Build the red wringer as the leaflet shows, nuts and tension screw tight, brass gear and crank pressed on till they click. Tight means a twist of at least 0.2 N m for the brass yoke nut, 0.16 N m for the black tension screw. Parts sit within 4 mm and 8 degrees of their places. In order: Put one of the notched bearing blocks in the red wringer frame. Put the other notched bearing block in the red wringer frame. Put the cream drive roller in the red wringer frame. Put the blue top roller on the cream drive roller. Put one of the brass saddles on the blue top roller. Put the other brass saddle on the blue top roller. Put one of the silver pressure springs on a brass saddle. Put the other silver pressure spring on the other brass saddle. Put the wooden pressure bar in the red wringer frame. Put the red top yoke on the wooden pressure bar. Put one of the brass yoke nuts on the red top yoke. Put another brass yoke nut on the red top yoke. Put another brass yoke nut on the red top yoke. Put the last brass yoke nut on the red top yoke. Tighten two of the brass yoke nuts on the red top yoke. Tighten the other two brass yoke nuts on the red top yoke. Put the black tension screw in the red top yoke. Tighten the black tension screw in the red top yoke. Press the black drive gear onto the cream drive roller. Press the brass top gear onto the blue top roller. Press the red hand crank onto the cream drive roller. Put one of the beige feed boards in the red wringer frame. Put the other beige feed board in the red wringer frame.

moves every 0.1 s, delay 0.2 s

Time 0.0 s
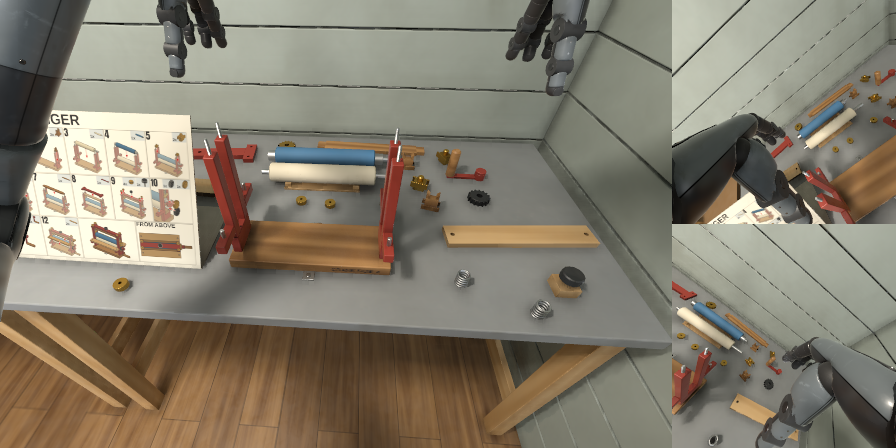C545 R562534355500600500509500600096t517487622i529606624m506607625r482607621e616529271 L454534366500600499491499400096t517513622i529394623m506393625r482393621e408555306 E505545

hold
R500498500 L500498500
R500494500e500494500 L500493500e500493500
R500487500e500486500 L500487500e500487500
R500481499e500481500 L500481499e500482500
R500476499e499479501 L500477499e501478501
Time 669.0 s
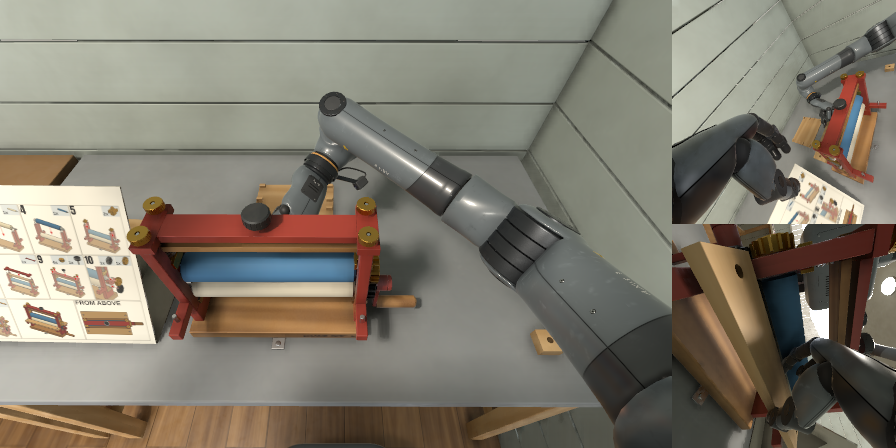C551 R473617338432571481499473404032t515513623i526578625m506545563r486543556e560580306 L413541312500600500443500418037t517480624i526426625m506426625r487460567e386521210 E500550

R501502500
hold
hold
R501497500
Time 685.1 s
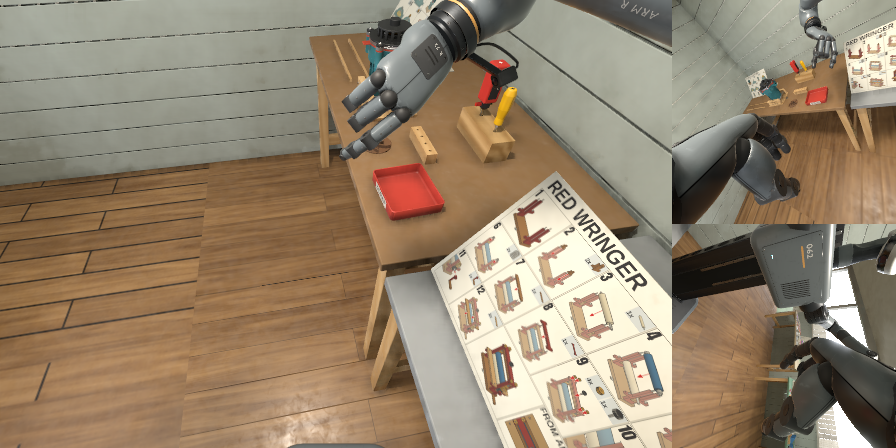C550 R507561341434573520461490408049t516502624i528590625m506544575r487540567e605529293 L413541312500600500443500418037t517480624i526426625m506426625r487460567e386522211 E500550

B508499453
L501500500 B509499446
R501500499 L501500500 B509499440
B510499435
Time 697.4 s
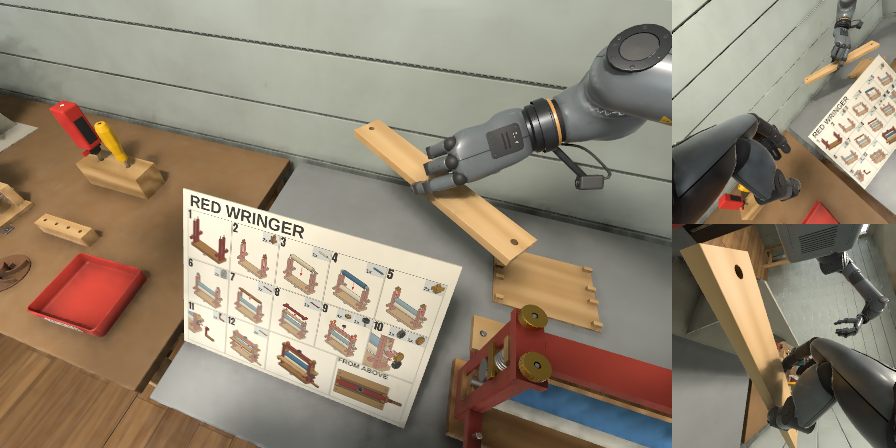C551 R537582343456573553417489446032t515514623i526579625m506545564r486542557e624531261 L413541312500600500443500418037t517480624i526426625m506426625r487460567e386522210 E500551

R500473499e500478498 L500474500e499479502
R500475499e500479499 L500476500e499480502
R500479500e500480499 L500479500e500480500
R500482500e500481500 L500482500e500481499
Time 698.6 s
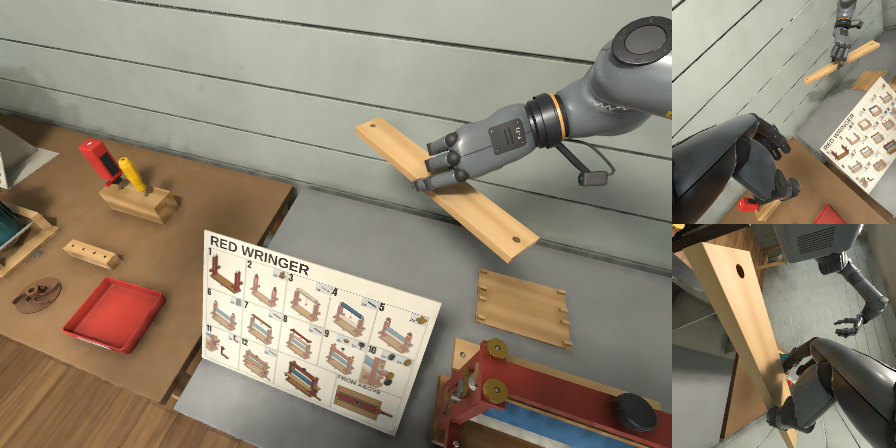C551 R537582343456573553417490446032t516514624i526579625m506545564r486543557e624531261 L413540312500600500443500418037t517480624i526426625m506426625r487460567e386521210 E500550

L500499500
hold
hold
hold
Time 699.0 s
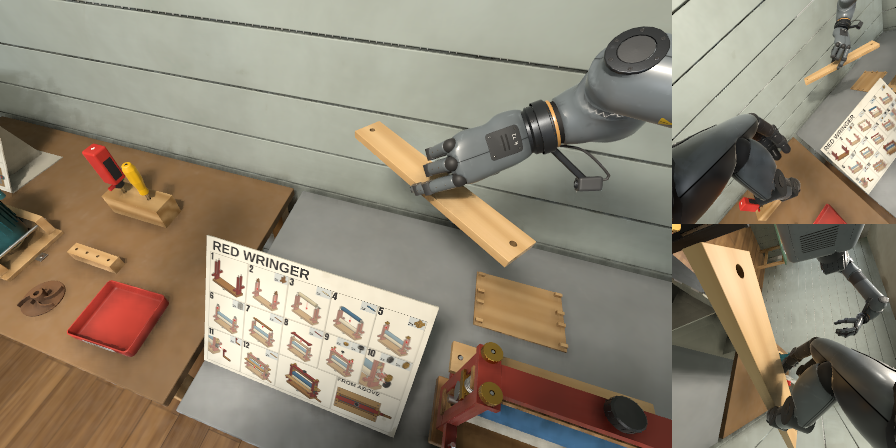C551 R537583343456573553417490446032t516514624i526579625m506545564r486543557e624531261 L413541312500600500443500418037t517480624i526426625m506426625r487460567e386522210 E500550

B500500496
B500500485
B500500470
R502499499 B500500456
L502499501 B500500445
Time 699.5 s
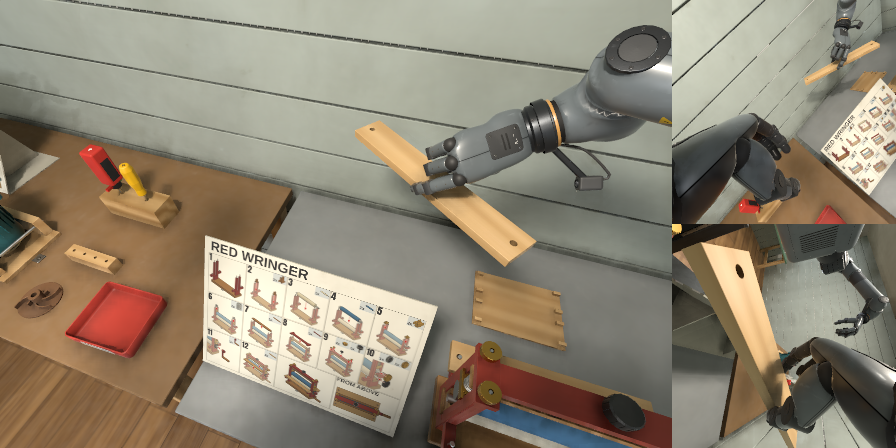C551 R537583343456573553417490446032t516514624i526579625m506545564r486543557e624531261 L413541312500600500443500418037t517480624i526426625m506426625r487460567e386522210 E500550

R502500499500501501500 B500500436
B500500430
R500499499500500500500 L501500500 B500500427
B500500428
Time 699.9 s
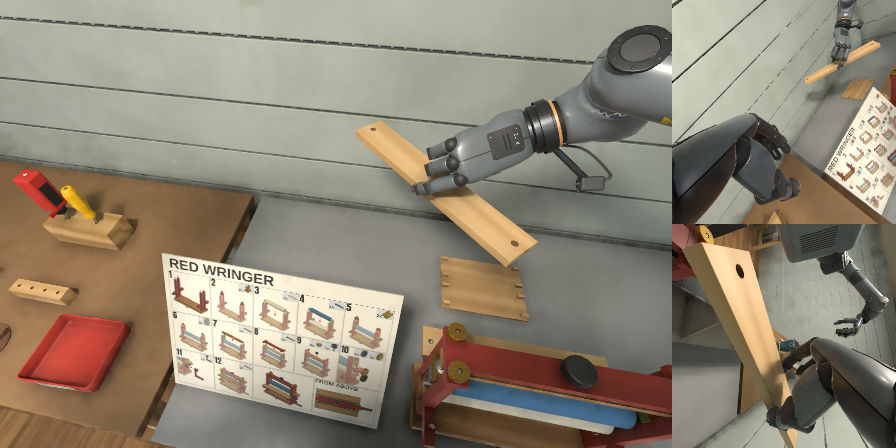C551 R537583343456572553416489446032t516514624i526579625m506545564r486543557e624531260 L413541312500600500443500418037t517480624i526426625m506426625r487460567e385522210 E500550

B500500431
B500500438
B500500447
B500500458
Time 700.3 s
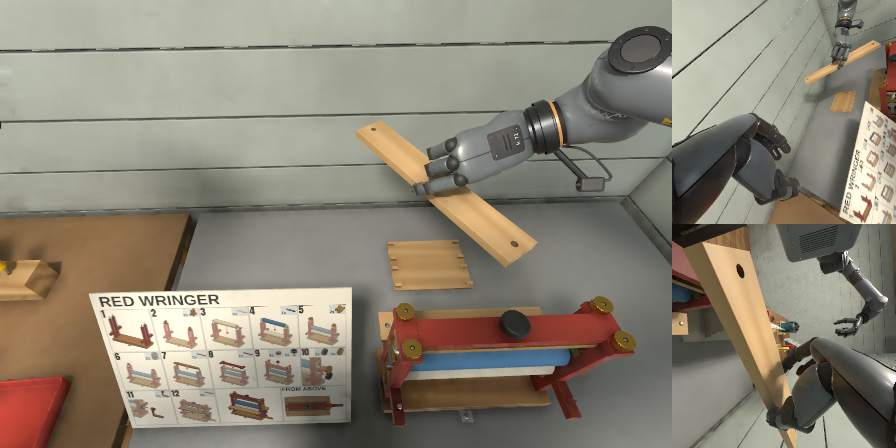C551 R537583343456572553416489446032t516514624i526579625m506545564r486543557e625531257 L413541312500600500443500418037t517480624i526426625m506426625r487460567e385522213 E500550

L498500498 B500500471
R498499500 B500500486
L498500498 B496500497
R498499500 L498500499 B487500501
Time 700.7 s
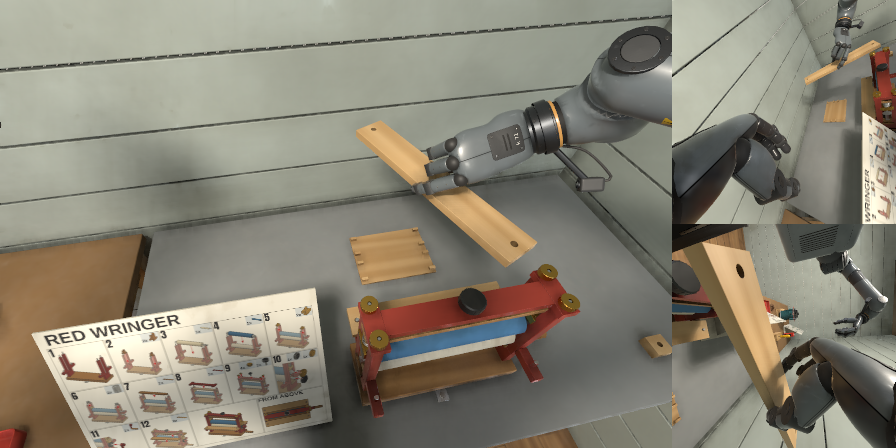C551 R537583343456572553416489446032t516514624i526579625m506545564r486543557e624531260 L413541312500600500443500418037t517480624i526426625m506426625r487460567e385522210 E500550

B476500501
B464500500
B454500500
B446500500
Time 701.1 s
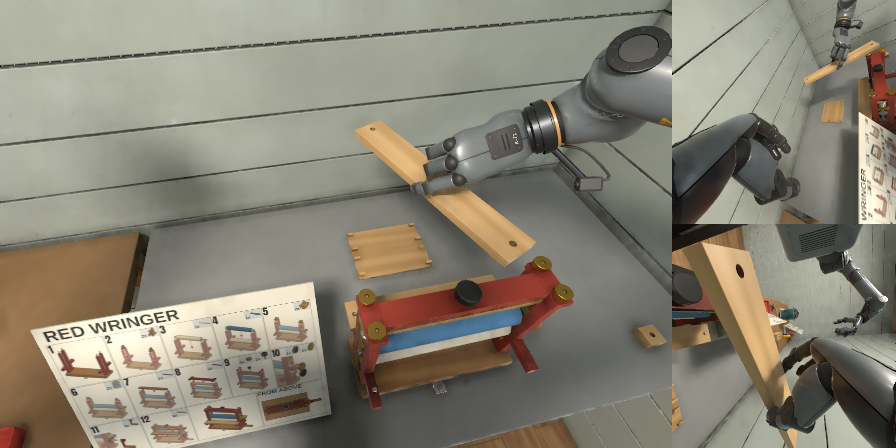C551 R537583342456573553416489446032t516514624i526579625m506545564r486543557e624531256 L413541311500600499443500418037t517480624i526426625m506426625r487460567e386522206 E500550

B440500500
B437500499
B437500499
B439500499
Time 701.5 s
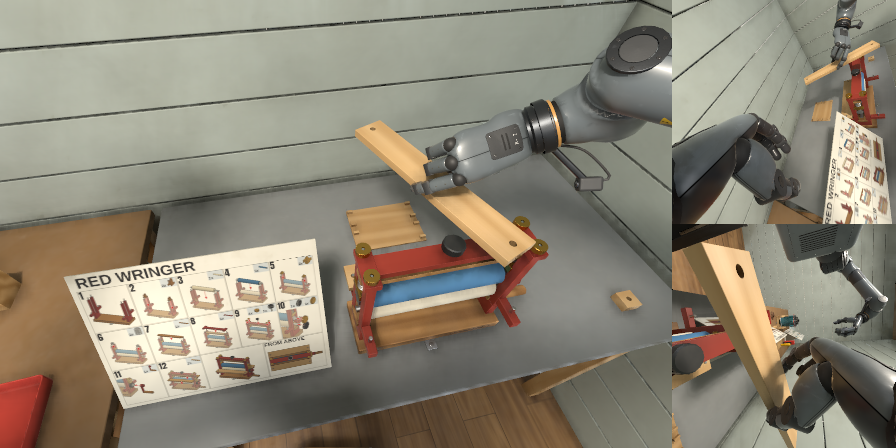C551 R537583343456573553416489446032t516514624i526579625m506545564r486543557e624531257 L413541312500600500443500418037t517480624i526426625m506426625r487460567e386522206 E500550

B443500500
B449500500
B458500500
B468500500
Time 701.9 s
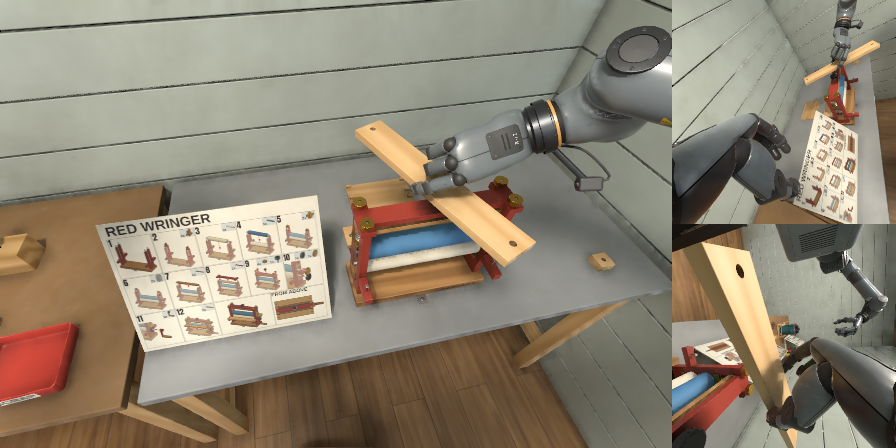C550 R537582343456572554416489446032t516514624i526579625m506545564r486543557e624531261 L413541312500600500443500418037t517480624i526426625m506426625r487460567e386522211 E500550

B480500500
L500501505 B492500500
hold
hold
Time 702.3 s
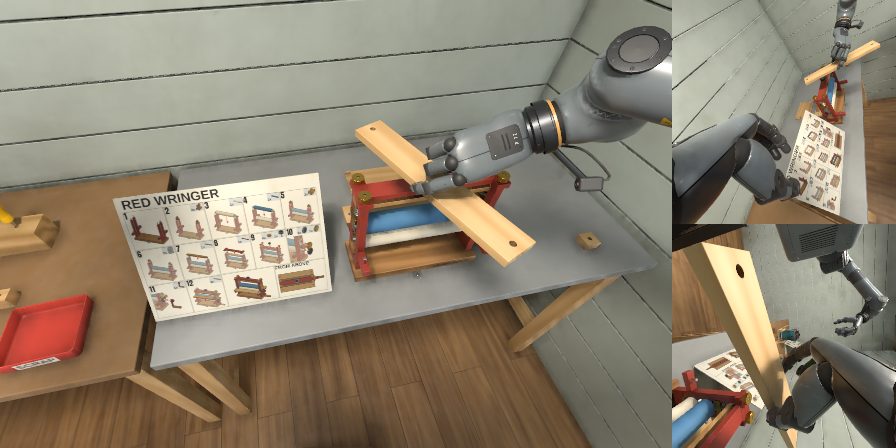C550 R537582343456572554416490446032t516514624i526579625m506545564r486543557e624531262 L413541312500600500443501418037t517480624i526426625m506426625r487460567e386522211 E500551

hold
hold
hold
R500498503500503500500
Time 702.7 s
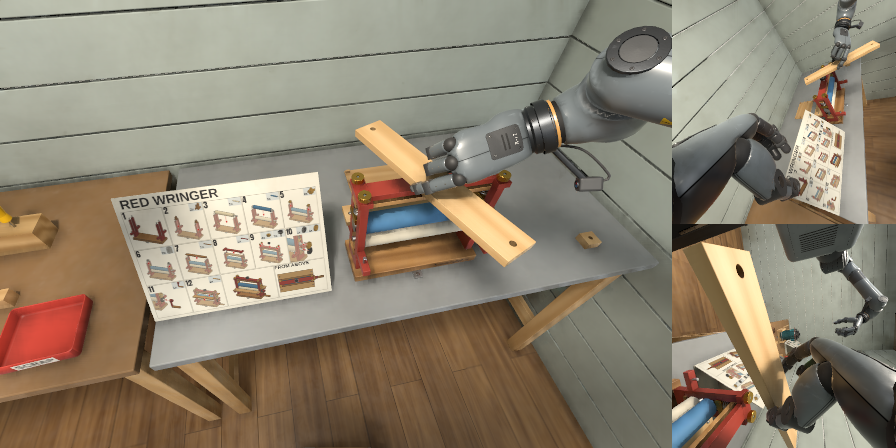C551 R537583343456573553416489446032t516514624i526579625m506545564r486543557e624531260 L413541312500600500443500418037t517480624i526426625m506426625r487460567e386522209 E500550

R499498509500506500500
R499498515500508500500
R499497518500511500500
R498495521500514500500
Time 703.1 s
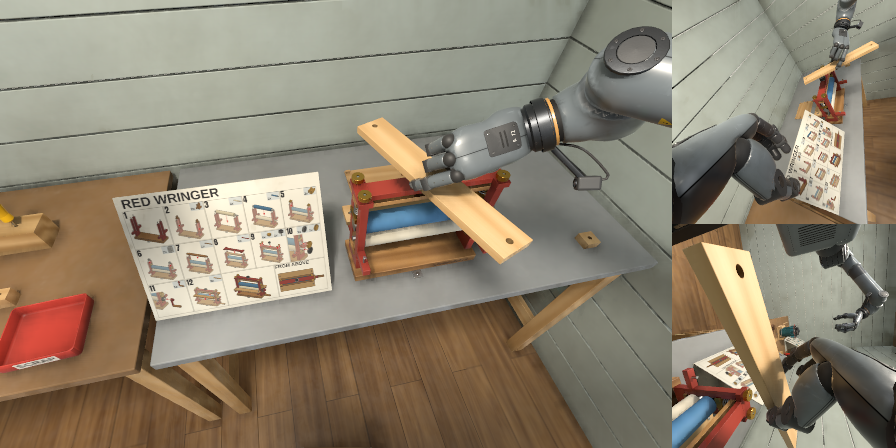C551 R537582345460573556413489451032t516514624i526579625m506545564r486543557e623531262 L413541312500600500443500418037t517480624i526426625m506426625r487460567e386522210 E500550

R497494524500516500500
R497494527501518500500
R498495528501519500500
R498495527501518500500
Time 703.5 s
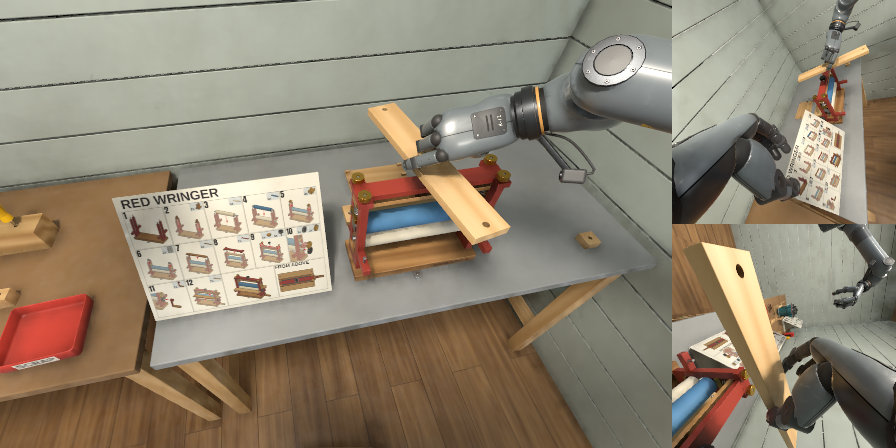C551 R536581355471573562406489468032t516514624i526579625m506545564r486543557e623532264 L413541312500600500443500418037t517480624i526426625m506426625r487460567e386522210 E500550

R498495526501518500500
R498495521501518500500e494495511
R499497517501517501500e495499510
R499499513501517501500
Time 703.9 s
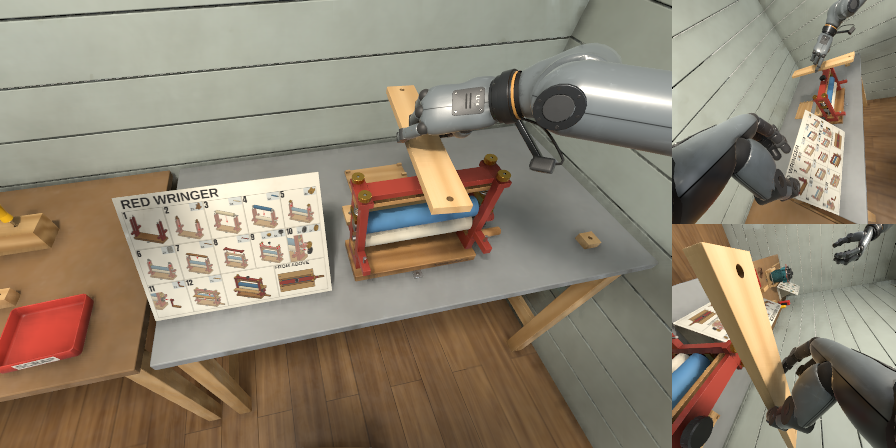C551 R536579368492573568401490499032t516514624i526579625m506545564r486543557e620530271 L413541312500600500443500418037t517480624i526426625m506426625r487460567e386522210 E500550

R501502510502517501500
R502503506502518501500
R503505502502518501500
R504506498502518501500
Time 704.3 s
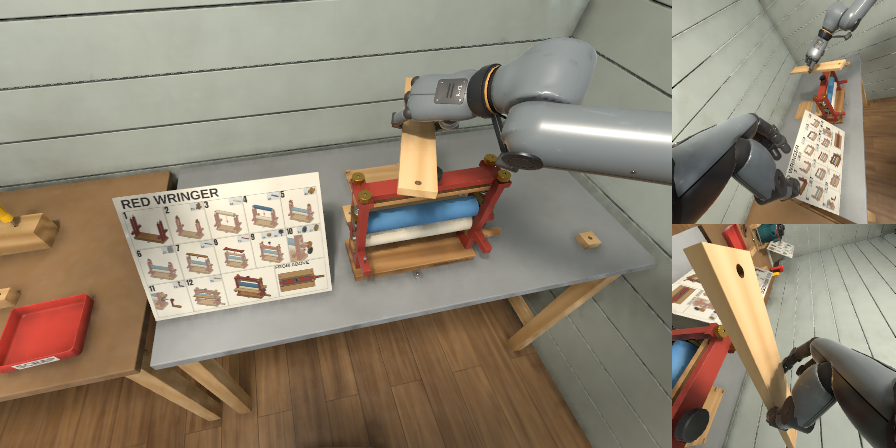C551 R537579374509572568404489524032t516514624i526579625m506545564r486543557e619535274 L413541312500600500443500418037t517480624i526426625m506426625r487460567e386522210 E500550

R505508493502518501500
R506510487502518502500
R507512483502517502500
R508513479502517501500
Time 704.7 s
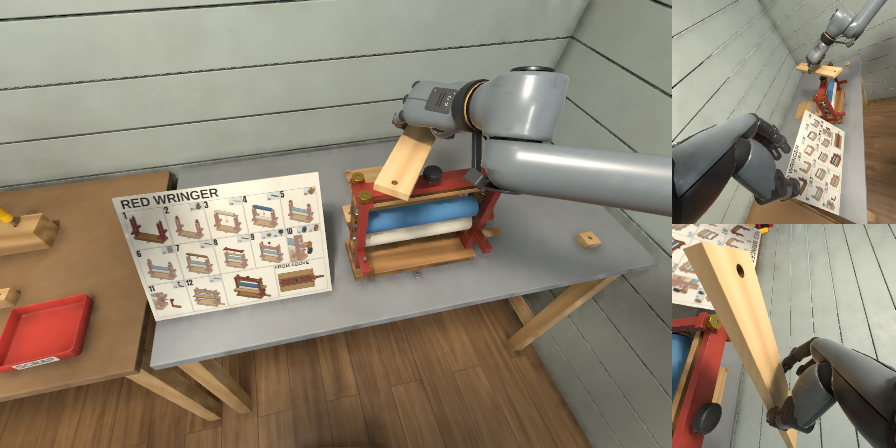C551 R539582373525571566413487547032t516514624i526579625m506545564r486543557e619541276 L413541312500600500443500418037t517480624i526426625m506426625r487460567e386522210 E500550

R509515476502517501500
R509516474502518502500
R509516473502518502500t504529494e500511503
R509517473502517501500e497512505
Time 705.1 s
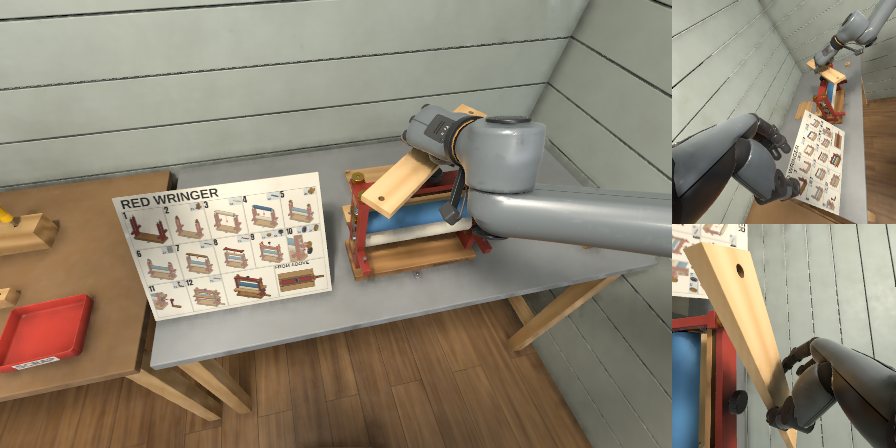C551 R544589362541570558431482570032t516514624i526579625m506545564r486543557e620548275 L413541312500600500443500418037t517480624i526426625m506426625r487460567e386522210 E500550

R509519474502517501500e497515505
R509522475502518502500
R510526477501518501500
R509534482501517501500
